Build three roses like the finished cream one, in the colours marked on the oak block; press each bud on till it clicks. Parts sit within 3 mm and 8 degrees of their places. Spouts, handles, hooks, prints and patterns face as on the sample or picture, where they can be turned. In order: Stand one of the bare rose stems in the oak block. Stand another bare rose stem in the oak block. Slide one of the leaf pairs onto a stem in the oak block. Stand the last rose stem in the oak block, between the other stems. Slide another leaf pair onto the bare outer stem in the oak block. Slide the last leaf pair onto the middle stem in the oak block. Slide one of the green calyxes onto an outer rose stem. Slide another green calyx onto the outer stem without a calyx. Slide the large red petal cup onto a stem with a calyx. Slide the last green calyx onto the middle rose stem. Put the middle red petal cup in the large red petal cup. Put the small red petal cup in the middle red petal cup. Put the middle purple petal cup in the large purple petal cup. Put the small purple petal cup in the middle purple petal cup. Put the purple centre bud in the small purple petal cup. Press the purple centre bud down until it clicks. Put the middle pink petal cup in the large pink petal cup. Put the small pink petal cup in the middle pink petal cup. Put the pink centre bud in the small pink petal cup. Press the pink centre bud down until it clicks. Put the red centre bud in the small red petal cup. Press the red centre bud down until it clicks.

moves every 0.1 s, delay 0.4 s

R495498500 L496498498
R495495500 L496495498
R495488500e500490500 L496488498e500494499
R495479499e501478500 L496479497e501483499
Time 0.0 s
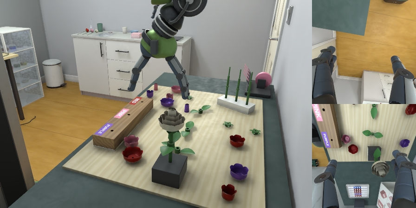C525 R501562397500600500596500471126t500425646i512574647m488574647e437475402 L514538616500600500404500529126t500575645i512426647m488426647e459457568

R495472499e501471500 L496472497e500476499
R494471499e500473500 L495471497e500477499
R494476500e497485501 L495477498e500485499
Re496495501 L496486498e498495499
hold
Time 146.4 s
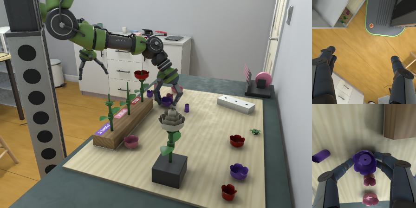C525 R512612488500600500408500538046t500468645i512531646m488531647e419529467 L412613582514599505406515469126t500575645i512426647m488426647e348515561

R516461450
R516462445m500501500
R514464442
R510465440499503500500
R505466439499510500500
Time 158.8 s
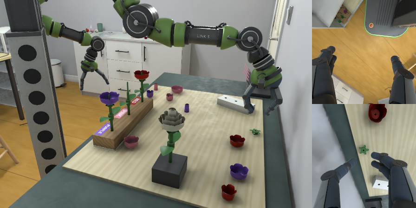C525 R586595431500600500411500545033t500474645i512525646m488524647e487527459 L412629582514599505406515469126t500575645i512426647m488426647e349530561

hold
L499501500
hold
hold
hold
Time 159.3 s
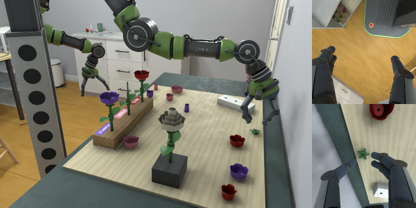C525 R586603431500600500411500545033t500474645i512525646m488524647e487538459 L413637582514599505406515469126t500575645i512426647m488426647e348540561

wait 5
R499502501
R499506501
R500511501
R500516502500500499500
R500520502
R499521501
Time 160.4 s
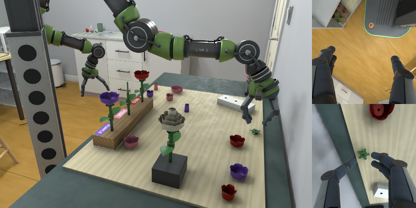C525 R586604431500600500411500545033t500474645i512525646m488524647e487538459 L413638582514599505406515469126t500575645i512426647m488426647e348540561

R499516500
R499510500t500503500i500496500m500495500
R500505500t500504500i500495500
R499503500i500495500m500494500
Rt500504500i500495500m500494500
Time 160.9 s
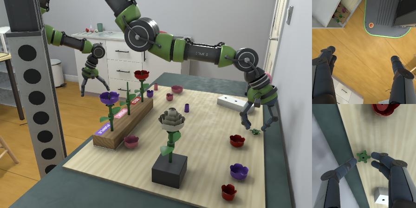C525 R586610432500600500411500545033t500474645i512525646m488524647e488537459 L413638582514599505406515469126t500575645i512426647m488426647e348540561

R499501501t500504500i500495500
Rt500499500i500495500m500494500
Ri500495500m500494500
Ri500494500m500494500
Ri500494499m500493499
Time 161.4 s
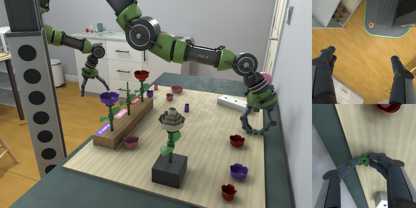C525 R586613432500600500411500545024t500478645i512520647m488519647e489536459 L412638582514599505406515469126t500575645i512426647m488426647e348540561

Ri500493499m500493499
Rt500501500m500493499
R499498500t500501500i500494500
R499492500t500501500i500494500m500499500
R496483503i500493499m500499499
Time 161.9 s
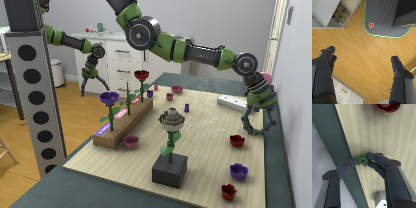C525 R586613432500600500411500545021t500476646i512515647m488514647e489536459 L412638582514599505406515469126t500575645i512426647m488426647e348540561

R491471507t500503499i500497498m500497499
R481463516t500507498i500495497m500494498
R470458526t500510497i500494497m500493497
R461457535m500494498
R456459540t500508498
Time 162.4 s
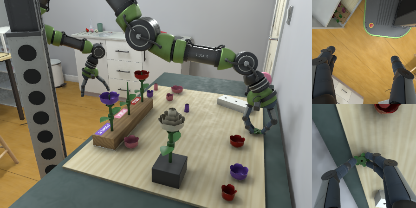C525 R586611432500600500411500545021t500473646i512511648m488512647e488537459 L413638582514599505406515469126t500575645i512426647m488426647e348540561

R453462543
R451465545
R450467546501498501500
R449469546500495501500
R448471547500491501500
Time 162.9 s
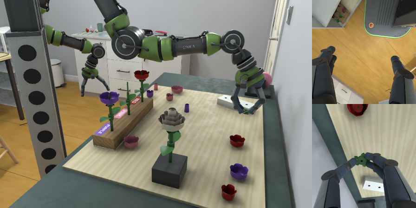C525 R575596442501600500411501545019t500475645i512510647m488510647e474546465 L412638582514599505406515469126t500575645i512426647m488426647e348540561

R448472548500487501500
R448474548501484501500
R448475548501482501500
R448477548501482501500
R447477548500482501500
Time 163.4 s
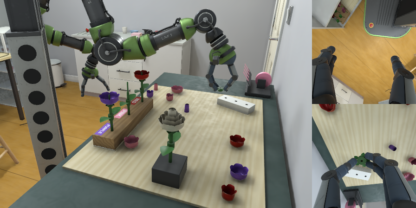C525 R556582461501600499409501541019t500475645i512510647m488510647e457553471 L413638582514599505406515469126t500575645i512426647m488426647e348540561

R447479548500482501500
R447480549500481501500
R447481549501481501500
R447482549501481501500
R447484549501482501500
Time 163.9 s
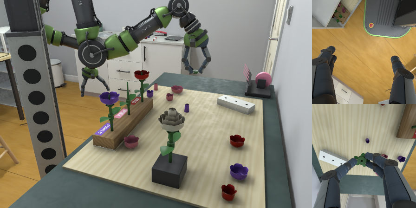C525 R535572480501600500402501519019t500475645i512510647m488510647e441555473 L412638582514599505406515469126t500575645i512426647m488426647e348540561

R447487549501482501500
R450490546501483501500
R455495541500485501500
R465500533500488500500
R475505523500491501500
